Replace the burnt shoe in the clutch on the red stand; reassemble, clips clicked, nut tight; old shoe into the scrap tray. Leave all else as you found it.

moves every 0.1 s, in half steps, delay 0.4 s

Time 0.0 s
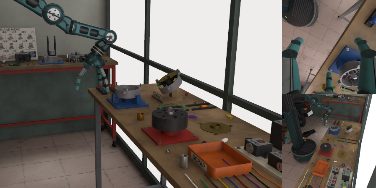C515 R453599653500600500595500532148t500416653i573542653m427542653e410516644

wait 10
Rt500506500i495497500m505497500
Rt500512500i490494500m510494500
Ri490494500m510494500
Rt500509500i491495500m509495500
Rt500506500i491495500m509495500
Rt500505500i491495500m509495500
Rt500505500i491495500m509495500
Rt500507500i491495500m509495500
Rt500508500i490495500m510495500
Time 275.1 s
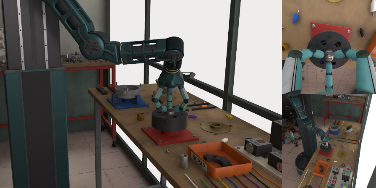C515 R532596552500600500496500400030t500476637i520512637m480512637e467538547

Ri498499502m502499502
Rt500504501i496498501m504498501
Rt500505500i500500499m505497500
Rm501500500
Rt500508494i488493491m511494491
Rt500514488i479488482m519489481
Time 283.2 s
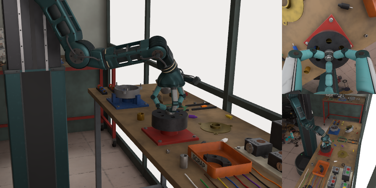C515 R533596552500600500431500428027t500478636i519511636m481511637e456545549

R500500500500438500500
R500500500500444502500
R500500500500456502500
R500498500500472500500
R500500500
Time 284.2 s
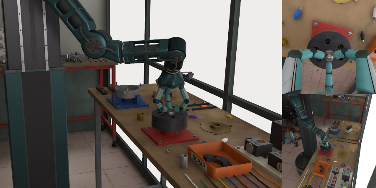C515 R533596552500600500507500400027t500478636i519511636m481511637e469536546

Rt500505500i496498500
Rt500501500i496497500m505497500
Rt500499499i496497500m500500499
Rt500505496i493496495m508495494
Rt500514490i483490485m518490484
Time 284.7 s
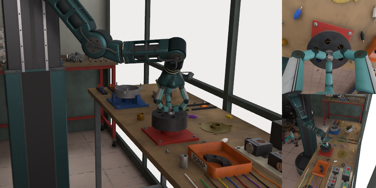C515 R533596552500600500507500400018t500483637i516509637m485509637e469536546

Rt500520484i476486475m525485475
Rt500520484i475486474m526485474
Rt500522482i473484470m528484470
R500498500500502500500i473484471m528484471
R500498500500508500500
R500498500500516500500
R500498500500524500500
R500498500500530500500
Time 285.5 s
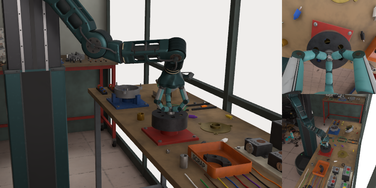C515 R533596552500600500506500400016t500484636i514508636m486508636e469536546

R500498500500534498500
R500498500500536498500
R500498500500536500500
R500498500500536500500
R500500500500538500500
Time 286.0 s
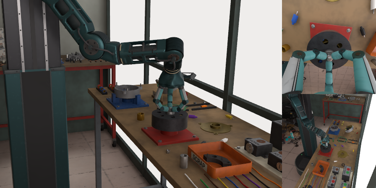C515 R533596552499600500488500401014t500485636i514508636m487508636e465539547

R500500500500494500500
Ri473484469m527484470
hold
hold
hold
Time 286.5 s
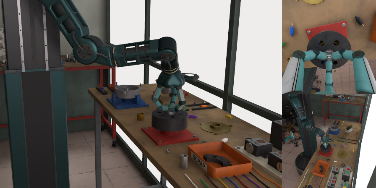C515 R532596552500600500460500408015t500485636i514508637m487508636e461541548

R500500500500508500500
R500500500500516500500
R500500500500522500500
R500500500500522500500
R500500500500524500500
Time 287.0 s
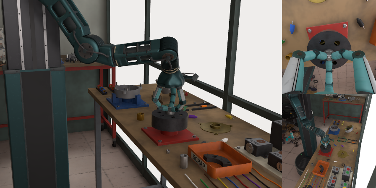C515 R532596552500600500470500405014t500485636i514508636m487507636e462541547

R502502500500524500500
hold
hold
R502502498
hold
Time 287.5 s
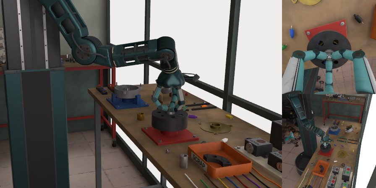C515 R532596552500600500454500411015t500485637i515509637m487507636e460543548

hold
R502500500500500500500
hold
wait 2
R500500500500500500500i472483467m526485471
hold
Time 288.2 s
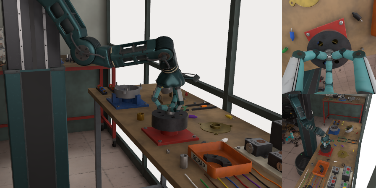C515 R532596552500600500454500411015t500485637i515509637m487507636e460543548

hold
hold
Rt500515488i478487479m521488482
R502500498500506500500t500505497i492495495m507496496
R502500498500510500500t500499500i500500501m500500501
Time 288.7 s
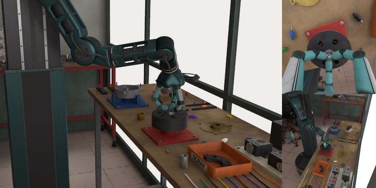C515 R532596552500600500455500411015t500485637i515509637m487507636e460543548

Rt500498500i501501500m499501500
Rt500498500i502501500m498501500
R500502500500502500500t500497499i503501499m498501499
R500502500t500494499i505503499m494503499
Rt500487501i509505500m488507499
Rt500485502i513507504m486508502
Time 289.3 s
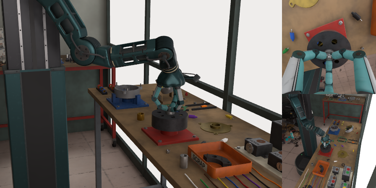C515 R533596552500600500451500413018t500483637i516509637m486508637e459543548

Rt500486507i515509512m485509510
Rt500484515i513508514m488507515
Rt500483514i516509512m486508513
Rt500482509i516509506m484509508
Rt500481502i522512503m481511503
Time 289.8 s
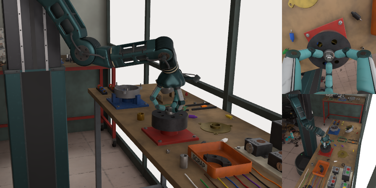C515 R533596552500600500451500413044t500469638i526515639m474515637e459543548

Rt500476499i525515499m476514500
Rt500473498i527516497m471516498
Rt500481500i525514496m468518495
Rt500485501i512507499m477513496
Rt500494501i502501501m494504500
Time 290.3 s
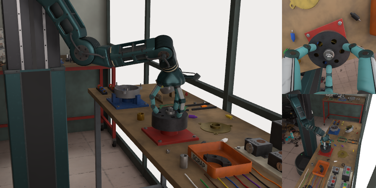C515 R533595552501600500451500413095t500444653i551529653m454527652e459543548

Rt500495500m504498503
Rt500498500i497498502
hold
Rm502499501
hold
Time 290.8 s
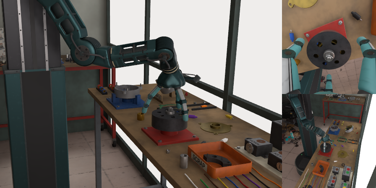C515 R532596552500600500451500413148t500417653i575544651m421546650e459543548

hold
hold
R500494500
R500474500
R502452500
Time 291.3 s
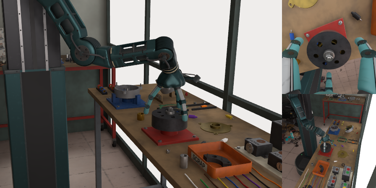C515 R533596552500600500451500413148t500416653i573542652m426542652e459543548

R500432500
R500422500
R500430500
R500448500
R500472500
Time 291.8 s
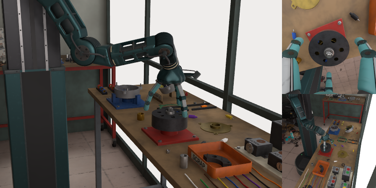C515 R533588552500600500451500413148t500416653i573542653m427542652e460542548

R500490500
hold
hold
hold
hold
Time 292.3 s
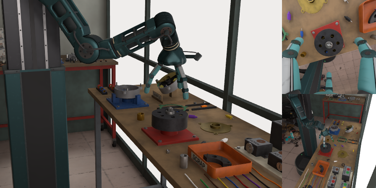C515 R533576552500600500451500413148t500416653i573542653m427542652e463541548

hold
hold
hold
hold
hold
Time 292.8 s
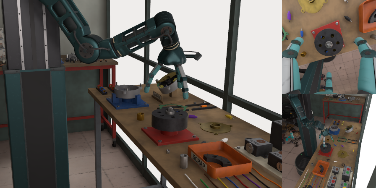C515 R533576552500600500451500413148t500416653i573542653m427542652e463541548

hold
hold
hold
hold
hold
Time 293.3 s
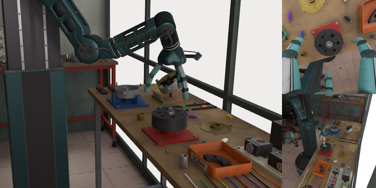C515 R533576552500600500451500413148t500416653i573542653m427542652e463541548

done
